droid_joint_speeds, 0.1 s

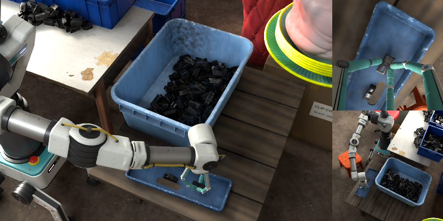R joints 104 -1 -111 34 -78 71 -52, 773 54 31, 0 0 -100, -5 -100 0, 16, tips 0 -20 199, 4 11 196, -5 11 196. Torso joints 90. Camera 996 -649 1329, -28 58 -76, 91 41 -2

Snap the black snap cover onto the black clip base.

[0.23, 0.45, 0.01, 1.09, -0.10, -0.12, 0.55, 0.99, 0.000, -0.017, 0.011, 0.019, 0.011, 0.013, -0.019, 0.011, 0.013, 0.000]
